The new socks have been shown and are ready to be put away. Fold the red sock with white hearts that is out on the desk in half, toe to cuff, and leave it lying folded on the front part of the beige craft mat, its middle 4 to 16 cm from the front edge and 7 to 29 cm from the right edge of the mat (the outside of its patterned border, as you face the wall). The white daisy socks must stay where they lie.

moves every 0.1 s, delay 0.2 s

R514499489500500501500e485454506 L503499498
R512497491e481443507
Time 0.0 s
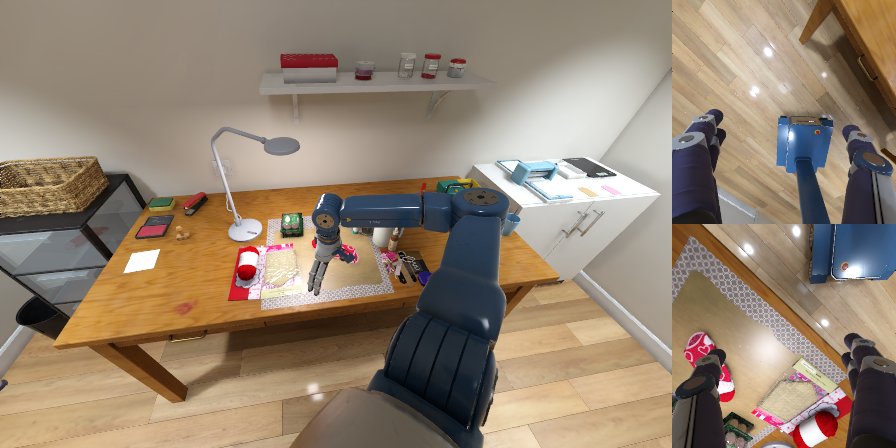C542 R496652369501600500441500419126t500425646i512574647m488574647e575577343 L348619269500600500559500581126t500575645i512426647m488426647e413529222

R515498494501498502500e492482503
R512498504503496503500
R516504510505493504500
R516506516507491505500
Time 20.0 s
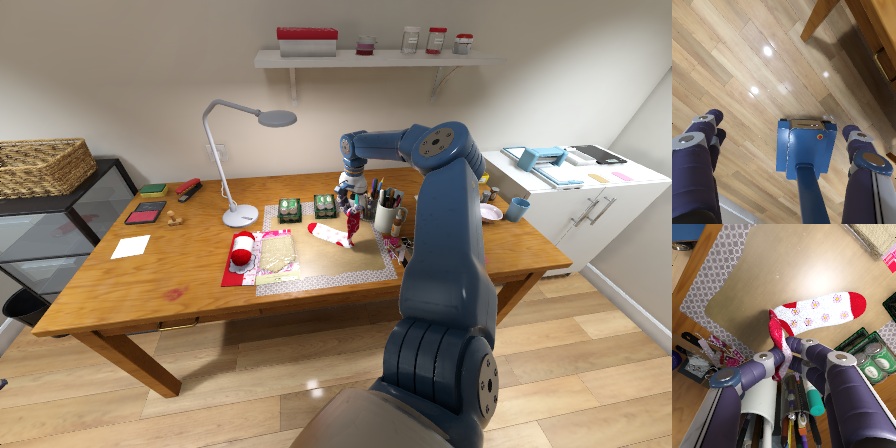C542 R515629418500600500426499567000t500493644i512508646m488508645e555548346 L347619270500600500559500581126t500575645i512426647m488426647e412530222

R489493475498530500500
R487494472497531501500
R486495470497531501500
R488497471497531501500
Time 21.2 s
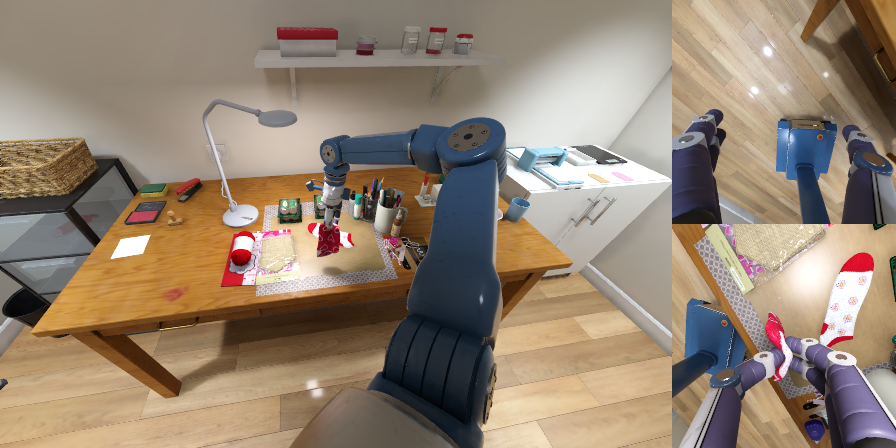C542 R495627393491599491535511593000t500493644i512508646m488508645e561545343 L347619270500600500559500581126t500575645i512426647m488426647e412530222

R492500477492526502500
R492502477492525501500
R493503478491524501500
R497502483493517501500
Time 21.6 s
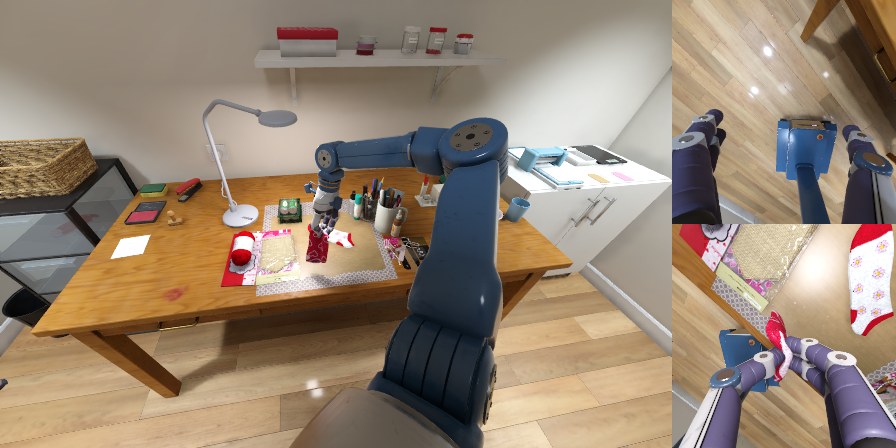C542 R489628386485598486565521573000t500493644i512507646m488508645e561545343 L347619270500600500559500581126t500575645i512426647m488426647e412530222

R502499491497508501500
hold
hold
R508498495499500500500
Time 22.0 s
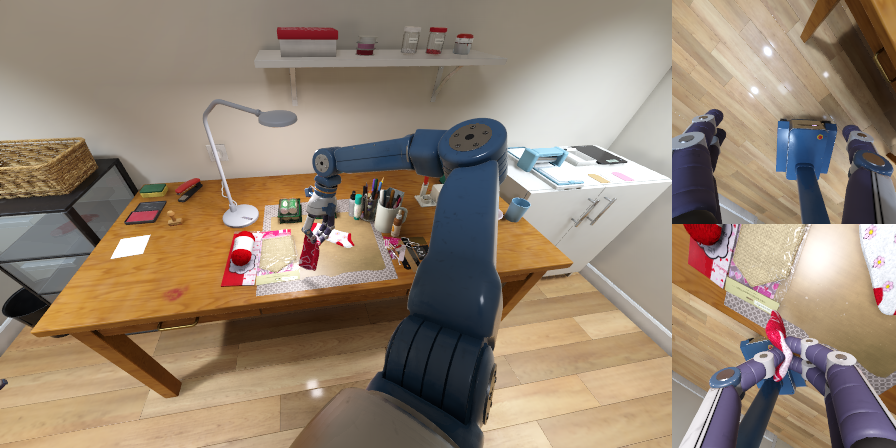C542 R486628382481597483575525561000t500493644i512507646m488508645e561545343 L347619270500600500559500581126t500575645i512426647m488426647e412530222

hold
hold
hold
hold
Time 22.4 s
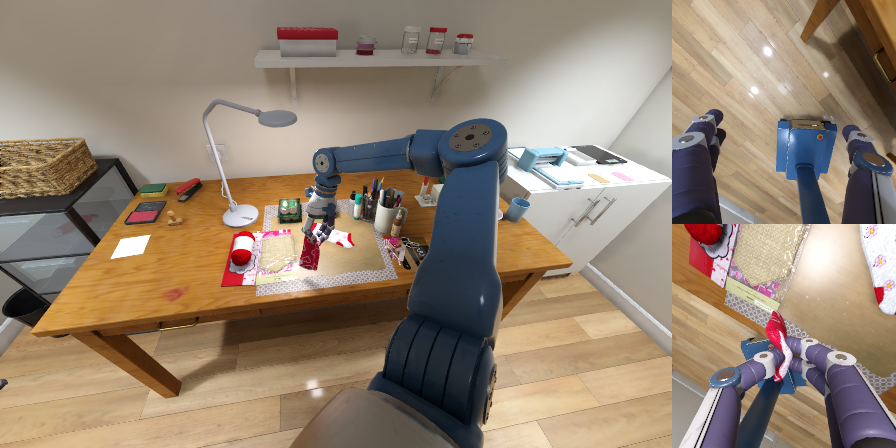C542 R486629382481597482575526561000t500493644i512507646m488508645e561545343 L347619270500600500559500581126t500575645i512426647m488426647e412530222

hold
hold
hold
hold
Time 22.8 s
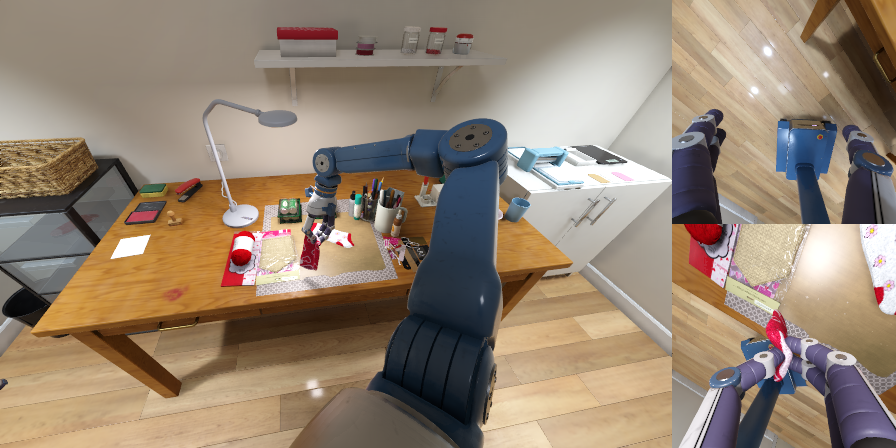C542 R486628382481597482575526561000t500493644i512507646m488508645e561545343 L347619270500600500559500581126t500575645i512426647m488426647e412530222

hold
hold
hold
R514511501
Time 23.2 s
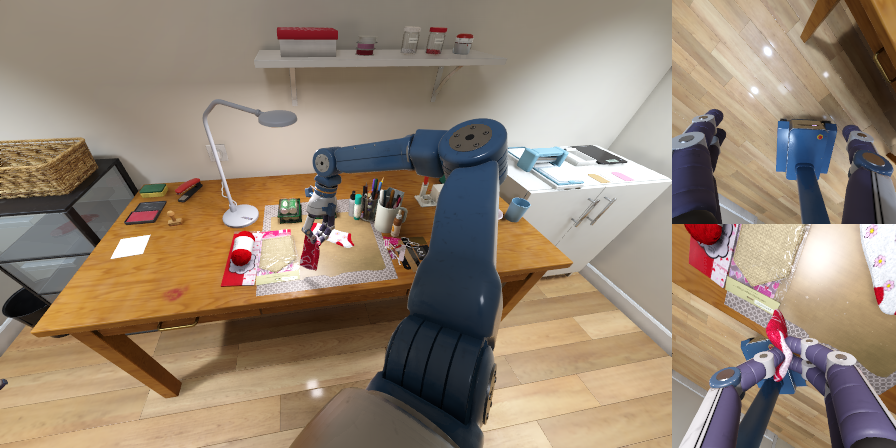C542 R486628382481597482575526561000t500493644i512507646m488508645e561545343 L347619270500600500559500581126t500575645i512426647m488426647e412530222

R521524506
R524528509
R523522508
R520516505501500498500
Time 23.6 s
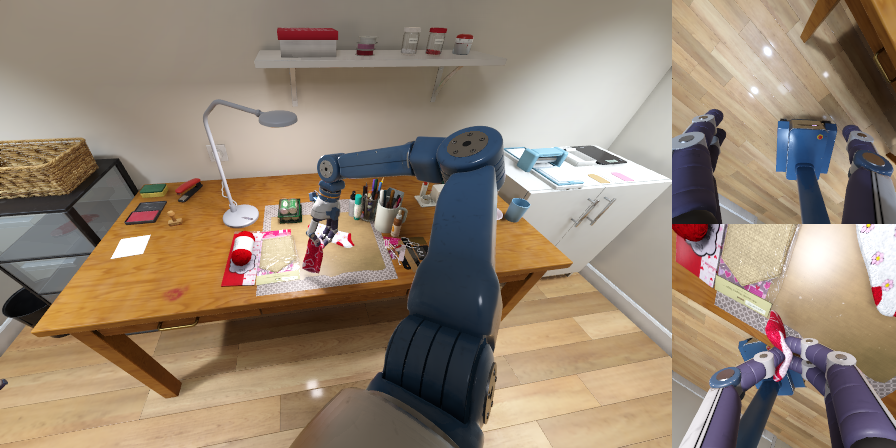C542 R490636385481597482575526561000t500493644i512507646m488508645e562550345 L347619270500600500559500581126t500575645i512426647m488426647e412530222

R518512502503500496500
R515509501507500493500
R512508500510501489500
R509506498513501483500
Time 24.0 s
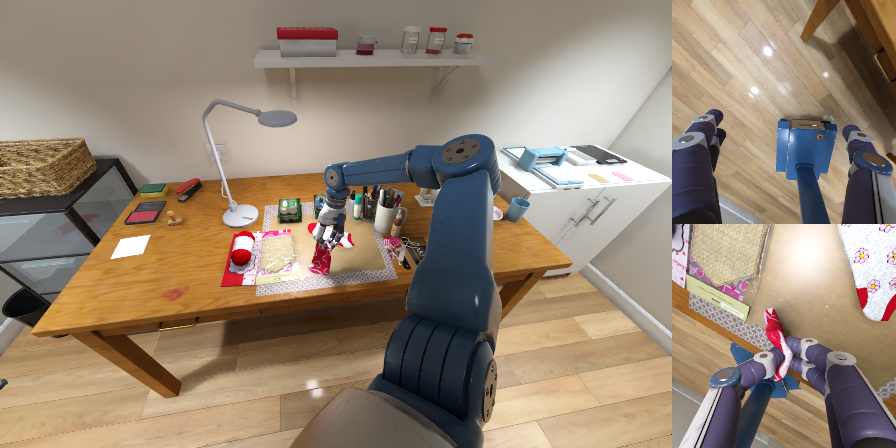C542 R494643389486598486576520562000t500493644i512507646m488508645e562552346 L347619270500600500559500581126t500575645i512426647m488426647e412530222

R506505496516500479500
R503504495518500477500
R502504495520500476500
R501504496521500475500
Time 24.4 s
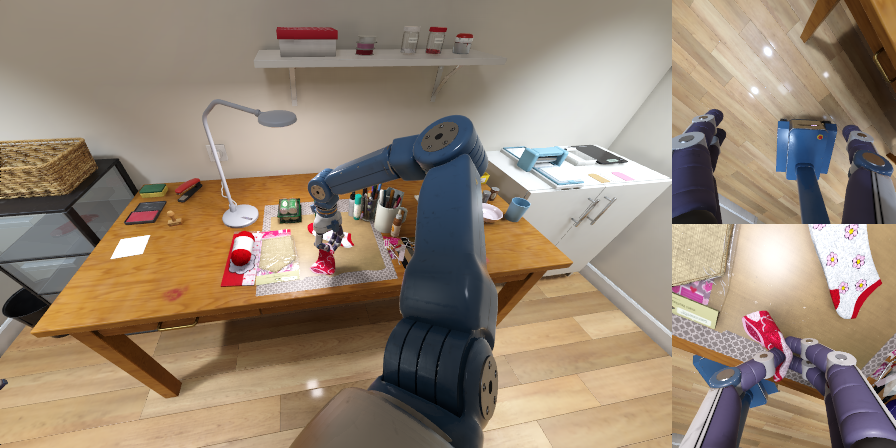C542 R496647390513599508577485562000t500494644i512508646m488508646e547541346 L347619270500600500559500581126t500575645i512426647m488426647e412530222

R500505497521500474500
R500505497521500474500
R500505497521500475500
R500506498521500475500
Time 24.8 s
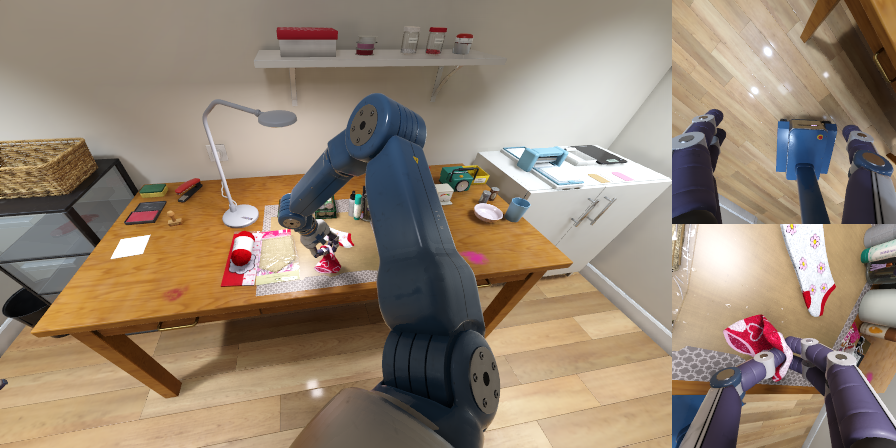C542 R495649390546582534564443552000t500494644i512508646m488508646e514536342 L347619270500600500559500581126t500575645i512426647m488426647e412530222

R500508498521500475500
R500509497521500475500
R500510497520500476500
R500509498516500481500
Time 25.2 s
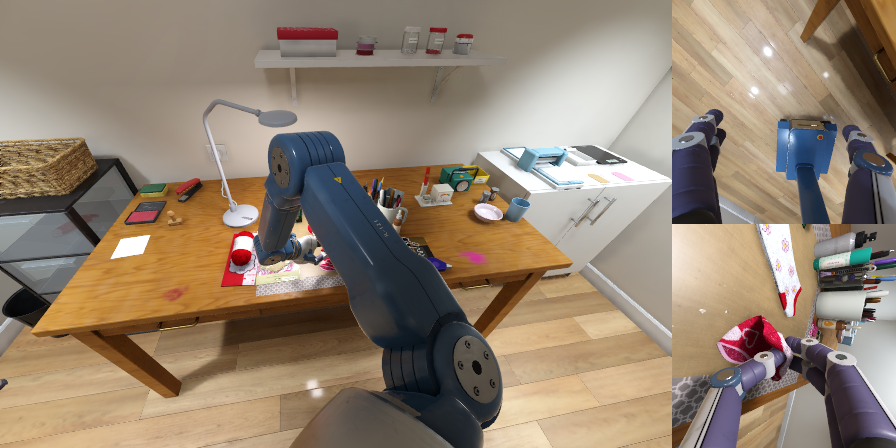C542 R495652390569548554537412531000t500494644i512508646m488508646e486549335 L347619270500600500559500581126t500575645i512426647m488426647e412530222

R501509498511500487500
R502509498507500492500
R502509498504499496500
R502507500500499500500
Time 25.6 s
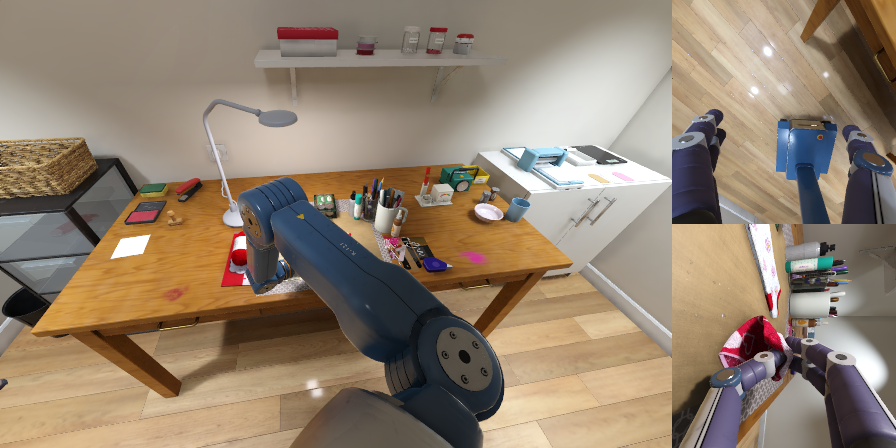C542 R495656389577523560518403515000t500494643i512508646m488509646e477566331 L347619270500600500559500581126t500575645i512426647m488426647e412530222

R502506501497500504500
R504505502493500509500
R506506502490500512500i500492497m500493497
R506507503489500513500t500506497
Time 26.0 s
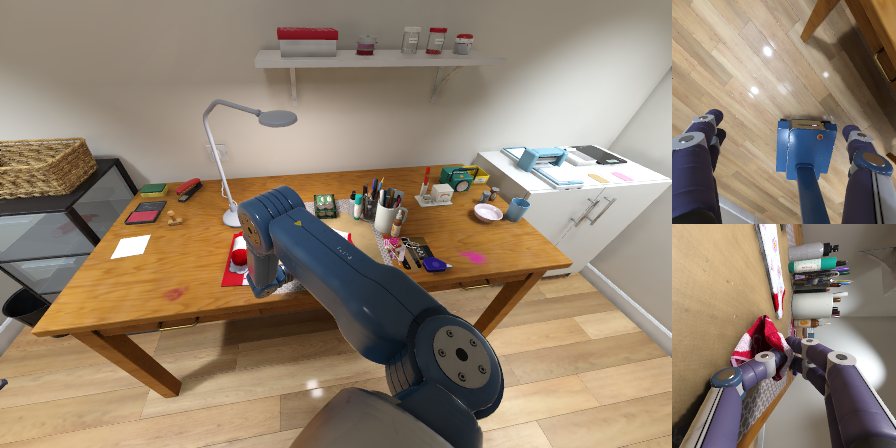C541 R495658390575529559522404518000t500495643i512508646m488509646e478566333 L347619270500600500559500581126t500575645i512426647m488426647e412530223

R505507503489500514500
R504508502488500515500
R505507502488500515500
R505505501492500509500
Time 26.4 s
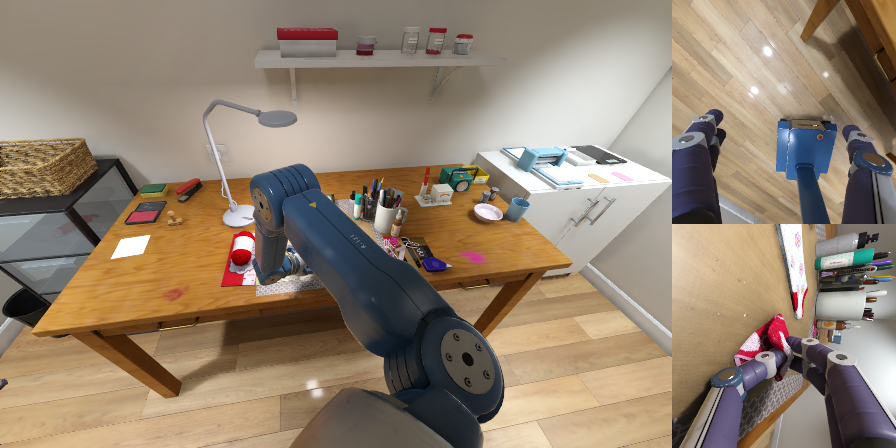C541 R496662390567552553541415533000t500495644i512508646m488509646e485556337 L347619270500600500559500581126t500575645i512426647m488426647e412530223

R504502501497500504500
hold
hold
R504497501497500503500
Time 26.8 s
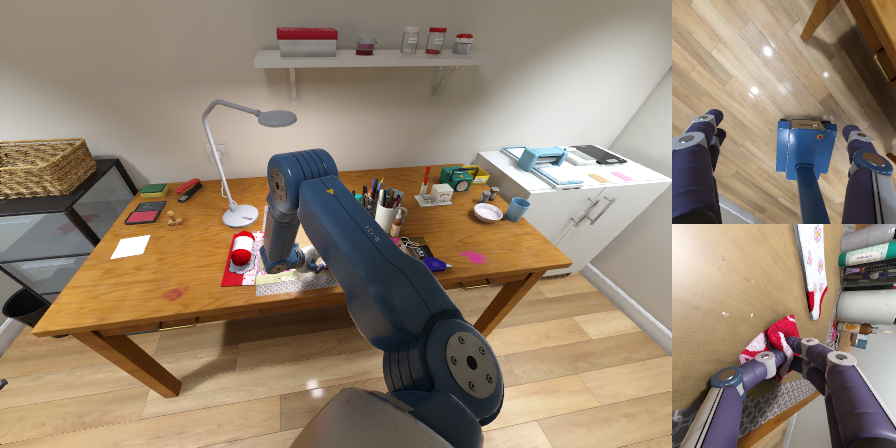C542 R496663391562562548548422539000t500495644i512508646m488509646e490553339 L347619270500600500559500581126t500575645i512426647m488426647e412530223

R506495502493500508500t500503498i500495498m500496498
R508494503491501512500t500497501i500501500m500501500
R508494502489501514500t500492502i500505501m500504501
R508495502486500517500t500491502i500506501m500505501
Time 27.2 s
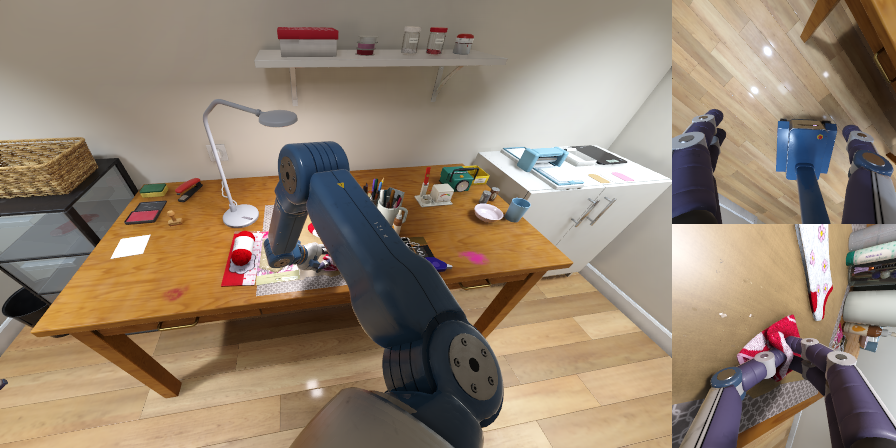C542 R497663391555572543556430545000t500493644i512508646m488509646e498548341 L348619270500600500559500581126t500575645i512426647m488426647e412530222

R508497502484500520500i500505500
R510499502481500523500i500502499
R511500502480501524500t500496501i500501500
R511499502480501524500t500496501m500501500
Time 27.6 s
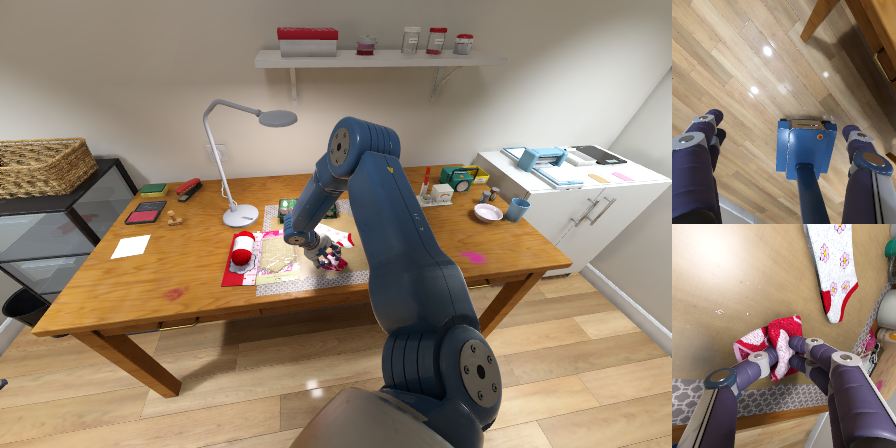C542 R498662392533591524571459558010t500487645i512514647m488513647e523543347 L348619270500600500559500581126t500575645i512426647m488426647e412530223

R510499501482501522500t500494501i500502500m500502500
R508497499484500519500
R507495498486500516500t500494500i500504500m500504500
R506495497491500511500t500497500m500504500
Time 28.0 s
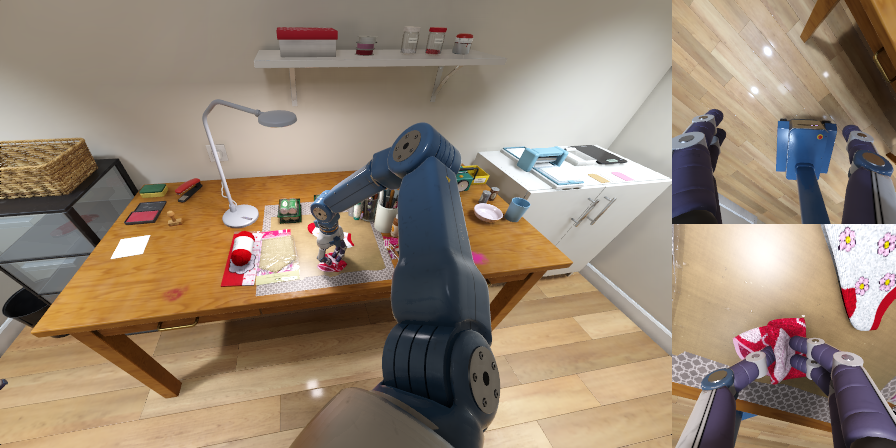C542 R498663392502600499578499563015t500483646i512514646m488514646e546550349 L347619270500600500559500581126t500575645i512426647m488426647e412530222

R506496496t500497500i500507501m500507500
R505496494t500499500i500507500m500507500
R504496493t500496500i500509500m500509500
R503497493i500508500m500508500
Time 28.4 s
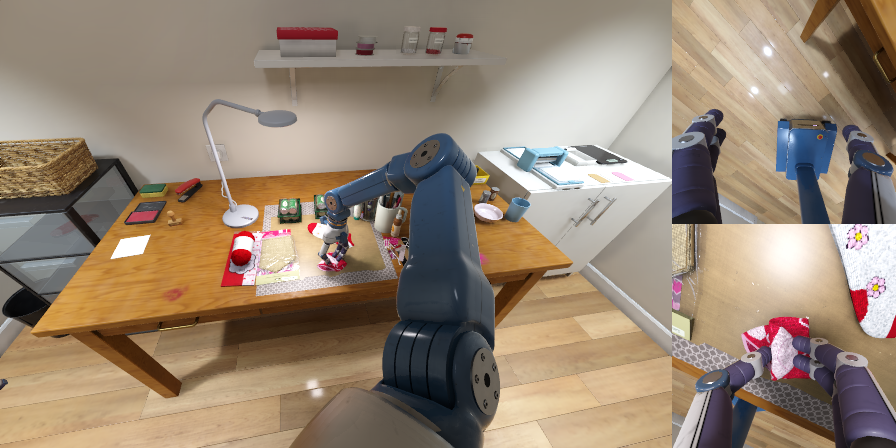C542 R498662392491599492577512562024t500479646i512519647m488520646e551553349 L347619270500600500559500581126t500575645i512426647m488426647e412530222

R503497494t500494500i500510500m500509500
R503497493m500508500
R503497493t500494500i500509500m500509500
R503497493500500499500i500507500
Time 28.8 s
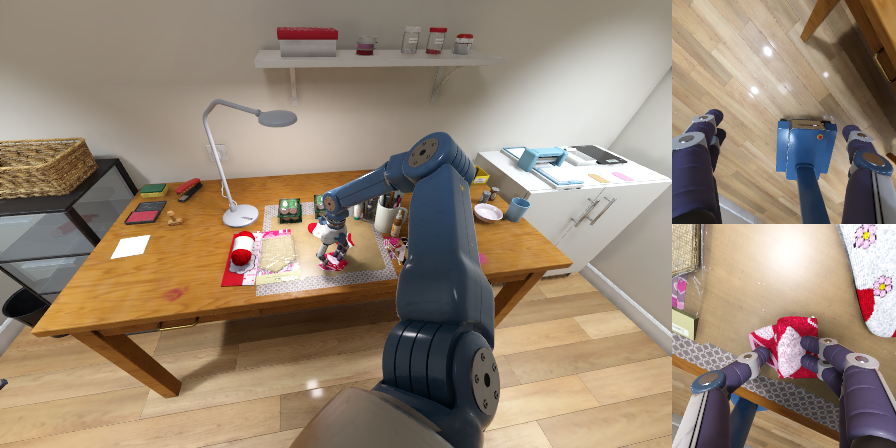C542 R497662391492599492577511562038t500474646i512529646m488529646e550553349 L347619270500600500559500581126t500575645i512426647m488426647e412530222

R503497494t500495500i500507500m500507500
R504495494501501498500
R504492494501501498500t500496499i500505500m500505500
R504485494503500496500t500497500i500503501m500502501
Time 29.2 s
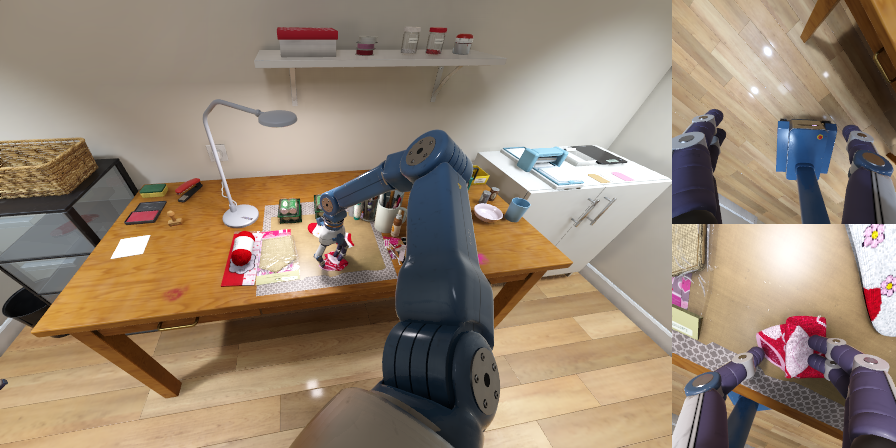C542 R496662390493600493577510563050t500468646i512536646m488536646e549551349 L347619270500600500559500581126t500575645i512426647m488426647e412530222

R503478494504500494500t500497500i500499501m500499501
R502474493505500493500i500497500m500497500
R500472491505500493500t500497500i500498500m500498500
R497470489504500494500
